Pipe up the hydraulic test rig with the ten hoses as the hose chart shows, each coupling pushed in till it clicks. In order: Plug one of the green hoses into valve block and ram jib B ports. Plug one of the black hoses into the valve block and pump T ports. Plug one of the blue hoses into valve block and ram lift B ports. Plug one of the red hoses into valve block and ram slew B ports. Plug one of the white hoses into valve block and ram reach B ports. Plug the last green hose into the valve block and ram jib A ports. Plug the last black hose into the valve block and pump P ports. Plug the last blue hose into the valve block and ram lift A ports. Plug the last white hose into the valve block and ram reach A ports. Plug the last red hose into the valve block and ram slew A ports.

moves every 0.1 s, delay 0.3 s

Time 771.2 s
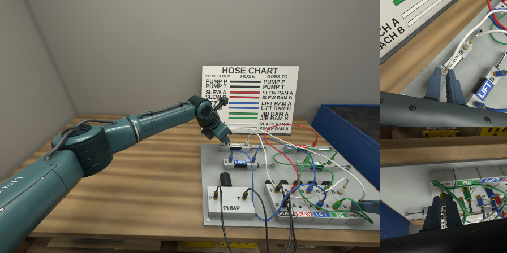C534 R606601311488580558402500480010e629549206 L534600375552580530550500413012e448554310 E500534

R500507500 L500506500
R500512500 L500511500
R500515500 L500515500
R500517500 L500517500
R500517500 L500517500
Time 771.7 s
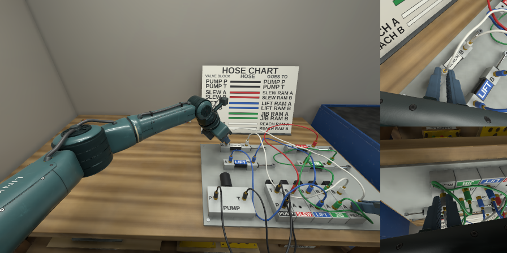C534 R606602311488580559402500480010e629549206 L535600375553579530550500413012e448555310 E500534

R501514499497500500500 L500514500
hold
R501513500 L500512500
R501506500 L500506500
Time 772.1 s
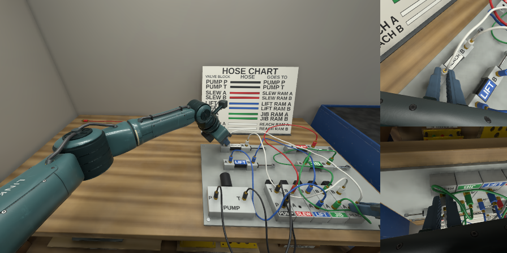C534 R606604312488579561402501480010e630549206 L535602376554578531550500413012e449557311 E500534

R501500500 L500499500
R500498500 L499498500
hold
hold
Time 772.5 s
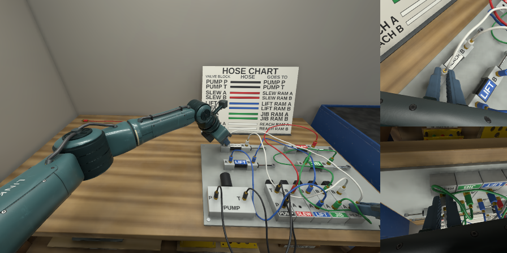C534 R606604311488579560402501480010e629549206 L535602375553579531550500413012e448556310 E500534

R500499500 L500499500
R500500500500500500512 L500500500500500500511
hold
hold
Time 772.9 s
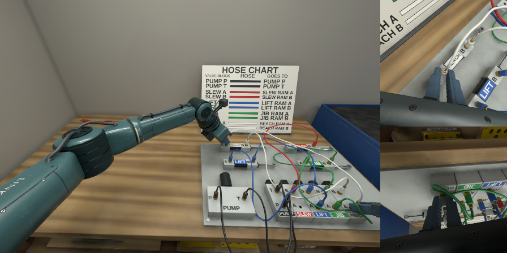C534 R606603311488581558402500480010e629548206 L534602375552580530550500413012e449555310 E500534

hold
R500499499 L499499499
R501490493 L494489497
R503478486e491505481 L487478494e479486503
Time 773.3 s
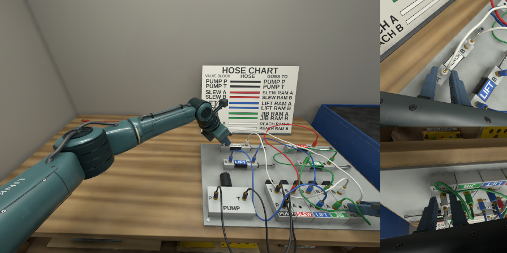C534 R606603311488581558402500480022e630548206 L534602375552580530550500413023e449556310 E500534

R504465481e488506476 L483465491e474480503
R502457482500499499528e490505480 L481459489500500501528e474479501
R493461492500495497500e498500497 L474462490499501503500e473478500
R484468505499490494500e509497514 L464470491497501505500
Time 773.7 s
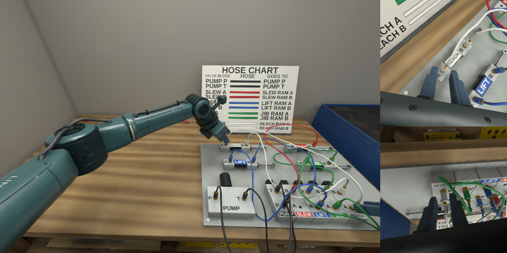C534 R607599308488581558402500480022e628549202 L532597374552580530550500413023e444553310 E500534

R477477513499487491500e514496528 L456479490496501507500
R474484517499485490500 L452486489496502509500
R473488518499485490500 L449489489496502510500
R473490519499485491500 L448491490496502510500
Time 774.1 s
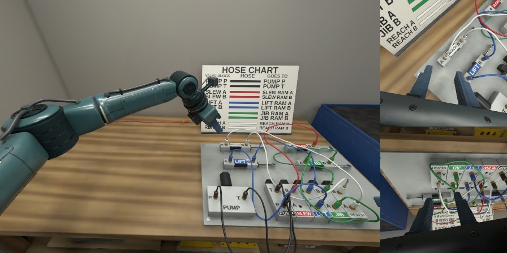C534 R603580305488582556405507470047e628549204 L517579368548583528549501413050e428541310 E500534

R473491519499485491500 L448492490496502510500
R473492519499485490500 L448492489496502510500e473488489
R474492519499485490500 L448493489496502510500e474488488
R474492518499485490500 L447494489496502510500e475490487
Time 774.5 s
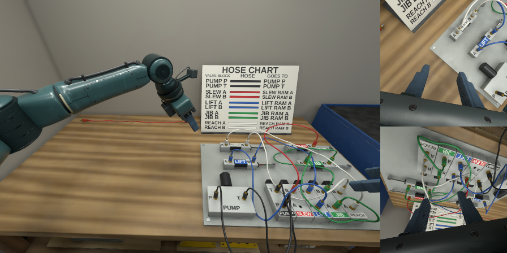C534 R591575312488584552416520449050e634545222 L495574364536591522547503412051e415537306 E500534

R473492518499485490500 L447494490496502510500
R473493519499486490500 L448493490496502510500
R473493519499485490500 L447493490496502510500
R474493519499485490500 L447493490496502510500
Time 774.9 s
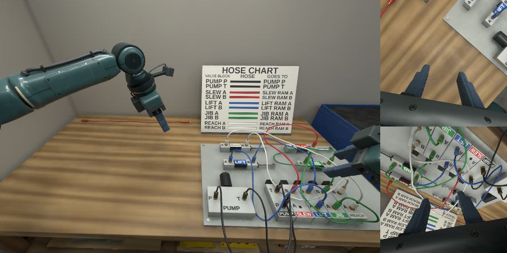C534 R580572320490587548434531431050e635541242 L472571359523596517544505410051e403533300 E500534

R474493519499485491500 L447494489496502510500e482493486
R474494519499485491500 L448494489496502511500e483492485
R474495518499485490500e482487537 L448494490496502511500e484494485
R474494519499485490500e480486535 L448494490496501510500e485496485
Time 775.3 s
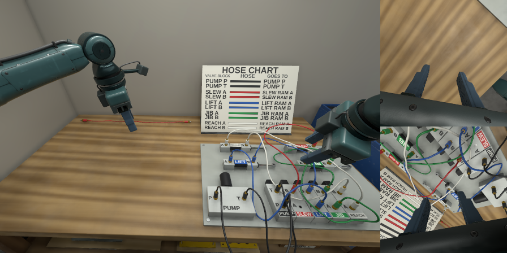C534 R570569327493589545454537420050e631538257 L452569355511599512541506409051e396532295 E500534

R474493519500486490500 L447494490496501510500e485496484
R475494518500486490500 L449493490496502510500
R479496515499488492500 L459494492497502508500
R485497511499492495500 L470497494498501506500
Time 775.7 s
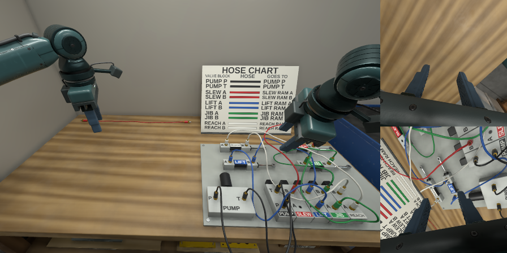C534 R557566337496591542482541410050e621531278 L426566349494600505537507407051e387529286 E500534

R493498506500496498500 L485498497
L496499499
hold
hold
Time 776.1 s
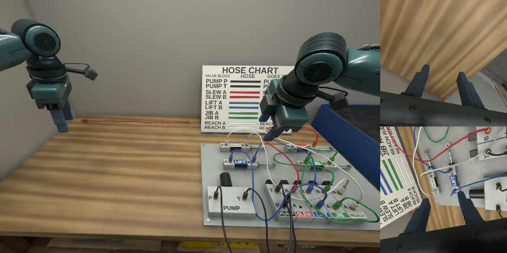C534 R549564342500591541500541409050e615529285 L411564346484599502534507406051e384529282 E500534

hold
B499503494
B497508483
B495514470
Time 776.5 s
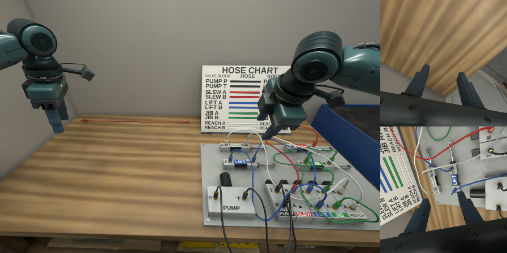C534 R549564343499591541501541409050e614529285 L410564346483599501534507406051e384529281 E500534

R499500499 B493520459
B492525449
B491528441
B490532433
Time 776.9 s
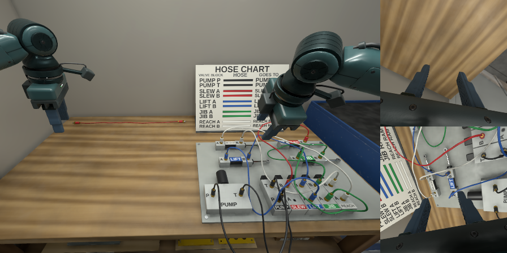C534 R549564342499591541501541409050e614529288 L410564346483599501534507406051e384529280 E500534

B489534428
B489536425
B489536425
B489536425
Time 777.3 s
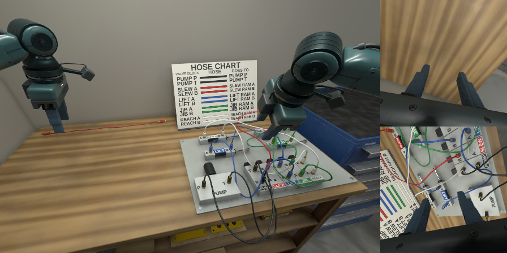C534 R549564342499591541501541409050e614529285 L410564346483599501534507406051e383529282 E500534

B489534428
B490532433
B491528440
B492524449
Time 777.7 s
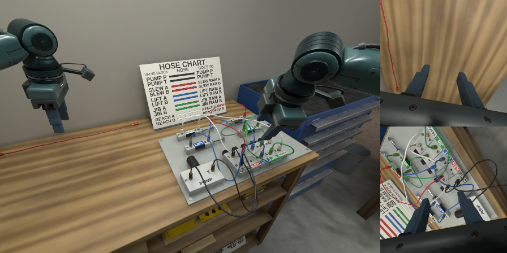C534 R549564342499591541501541409050e614529289 L410564346483599501534507406051e384529279 E500534

B493520459
B495515470
B497508482
hold
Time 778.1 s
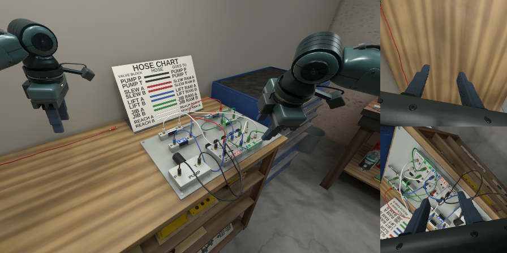C534 R549564342499591541501541409050e614529288 L410564346483599501534507406051e384529280 E500534

hold
hold
hold
hold
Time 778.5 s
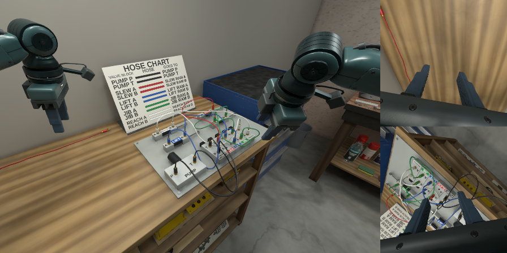C534 R549564342499591541501541409050e614529285 L410564346483599501534507406051e383529282 E500534

hold
L487503497499500502500
L473506495498501505500
L460508493497501508500
L453510491497502509500
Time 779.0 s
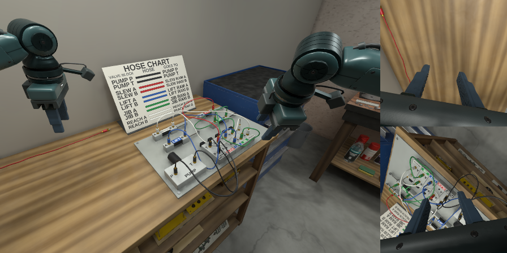C534 R549564342499591541501541409050e614529285 L410564346483599501534507406051e384529282 E500534

L450511490497502509500
L450511490497502510500
L450511490497502510500e490503485
L450511491497502510500e491502485
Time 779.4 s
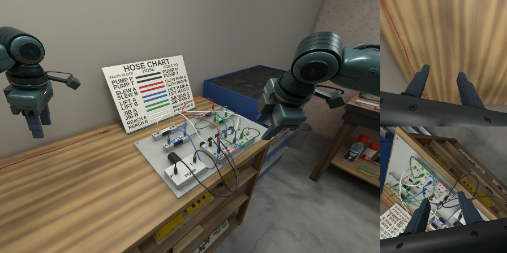C534 R549564342499591541501541409050e614529285 L394567343473596498532507405051e379531276 E500534

L450510491497501510500
L451511491497501509500
L450512490496502510500
L450512490496502510500
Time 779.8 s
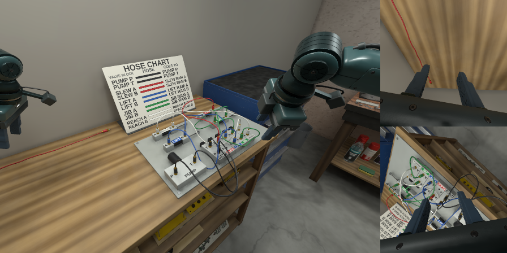C534 R549564342499591541501541409050e614529285 L369573338458590494528506404051e374533268 E500534

L451512491497502510500
L452513491497502509500
L452514490497502509500
L452514491497502510500
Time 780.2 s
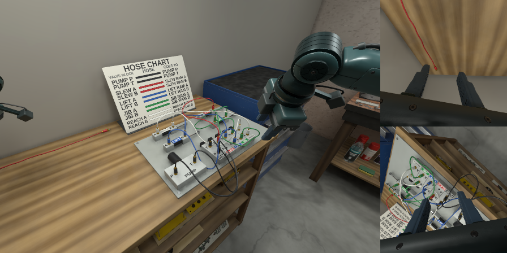C534 R549564342499591541501541409050e614529285 L350577334447584490525505403051e372536265 E500534

L452514492497502510500e499504498
L452515492497502510500e500504499
L454517492498502509500e501504501
L455519492498502509500
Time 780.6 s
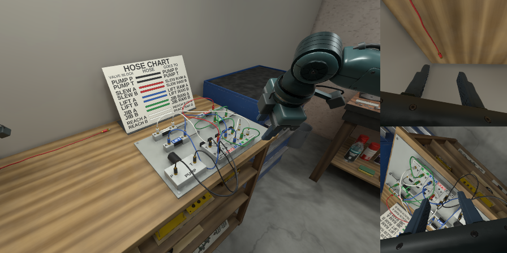C534 R549564342499591541501541409050e614529285 L329583330435575488522503402051e371539262 E500534

L457521493498502509500
L460525493498501508500
L472525496499501506500
L485522499499501503500
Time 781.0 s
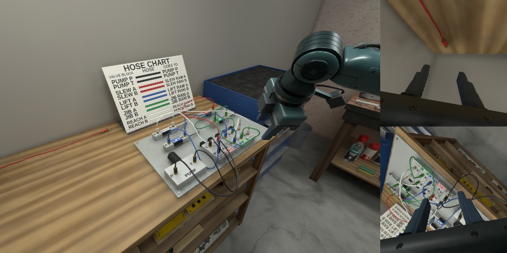C534 R549564342499591541501541409050e614529285 L308590326425565486519501402051e371541263 E500534

L495513500
hold
hold
hold
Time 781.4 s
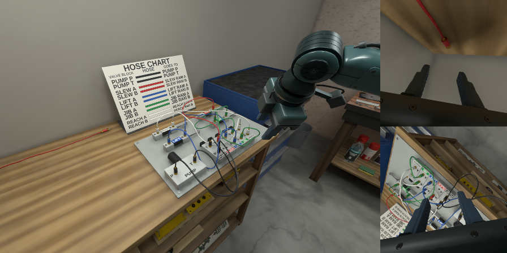C534 R549564342499591541501541409050e614529285 L295601323420557485517499402051e374547269 E500534

L501509504501500500478
L501519506
L501523505500500501500
L501522503
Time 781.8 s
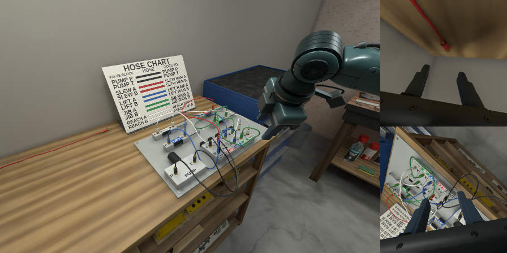C534 R549564342499591541501541409050e614529285 L295602323420558486517500402051e374547269 E500534

L501518501
L500513501
L500507500
hold
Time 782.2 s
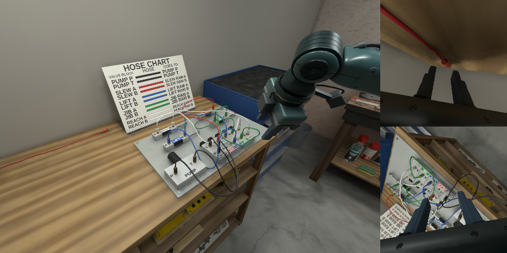C534 R549564342499591541501541409050e614529285 L295612325419557486517500402029e378554274 E500534

hold
L500502501
L500501501
L500501500500501499472
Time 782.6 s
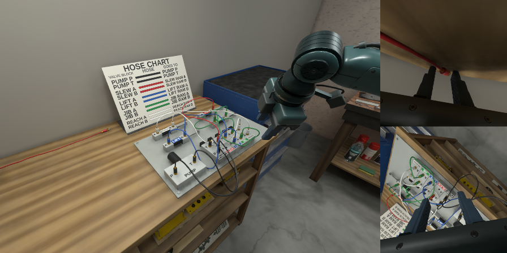C534 R548564342499591541501541409050e614529286 L295613325419556486518501402029e378555275 E500534

hold
hold
hold
hold
hold
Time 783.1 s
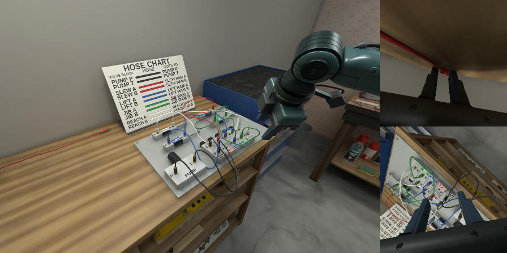C534 R549564342499591541501541409050e614529285 L295613325419557486517501401013e378554274 E500534

R500500501500500499500 L504495501500500499500
R500500503500499498500 L512486503501500498500
R500500506500498497500 L525479505502501497500
R500500507500498496500 L538477505503502495500
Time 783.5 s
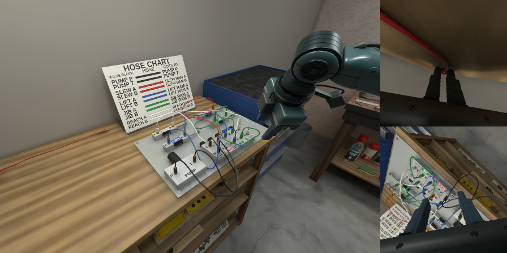C534 R549564343500591541501541409050e614528285 L296613326419557487517500401012e377553274 E500534

R499500508500497495500 L546478505503502493500e487480476
R499500509500497495500 L549481505503502492500e490483479
R500500509501497495500 L551484505504503491500
R500500509501498495500 L551486504504503491500
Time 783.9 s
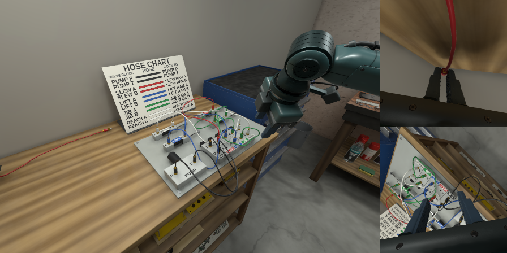C534 R549564346504591541507541409050e612528288 L311603328423563491514504401012e371545264 E500534

R500500509500498495500 L552486504504503491500
R500500509500497495500 L553487504504503491500
R500500509500497496500 L553488504504503491500
R499500509500497496500 L553488503504503491500
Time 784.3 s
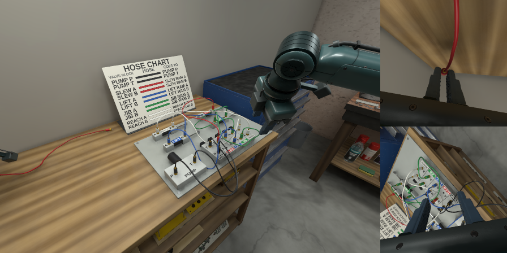C534 R548564350509590542513541410050e608527291 L333597330432573500510509401012e369542256 E500534

R499500509501498495500 L553489503504503490500
R500500508501498495500 L553490503504503490500
R500500508500497495500 L554490503504503491500e503492506
R500500509500497495500 L555489504504503491500e503492509
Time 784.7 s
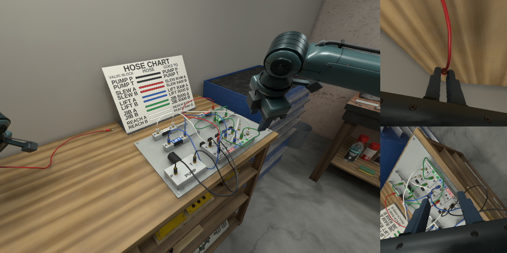C534 R548564354514589543520540410050e605526293 L356591331442581508506514401012e368541255 E500534

R500500509500497495500 L555489504504503490500
R500500509500498495500 L555491503504504490500
R499500509501498495500 L554491503505504491500
R500500509501497496500 L554491503505503491500
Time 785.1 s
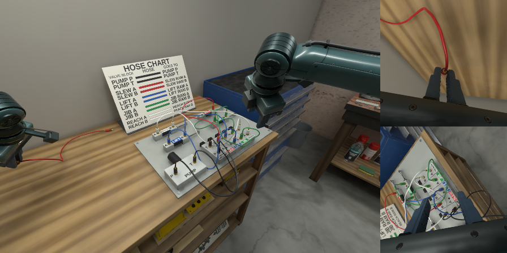C534 R548564357518588543526538411050e602525295 L380586333454587516504520402012e369538258 E500534

R500500509500497496500 L554491503504503490500
R500500509500497495500 L555490503504504490500e509492518
R499500509500497495500 L555490503505504491500e511491520
R500499509501498495500 L554490502505503491500e513491521
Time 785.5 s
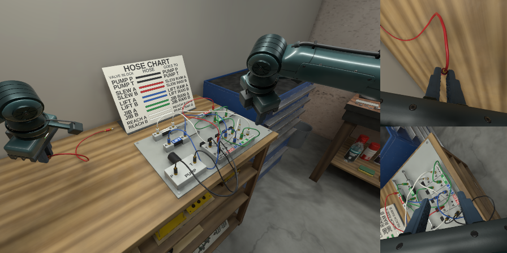C534 R548564361523587545532536413050e599525298 L404582334467591525502527404012e372537264 E500534

R500499509501498495500 L554491502504503490500
R500500508500497495500 L554491503504504490500
R499500509500497495500 L555491503505504491500
R500500509500497495500 L555491502505503491500
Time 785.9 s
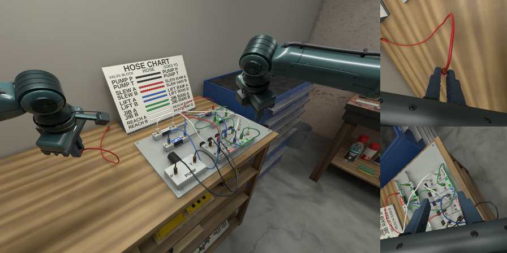C534 R548564365528584546538534414050e595524299 L428578335481593533501533406012e377533274 E500534

R500500508500498496500 L548492501504503492500
R500500506501498497500 L537494501503503493500
R499500503 L523496501502502495500e508496508
R499499501
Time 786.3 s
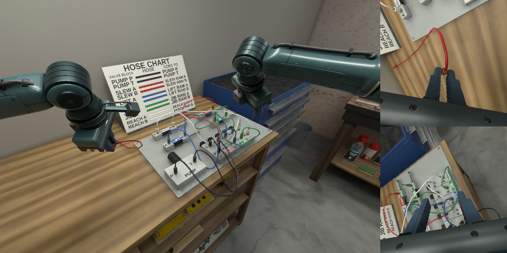C534 R548564369532582547544531416050e592523301 L451574336495592539501539408012e385531284 E500534

hold
hold
L500500500
hold
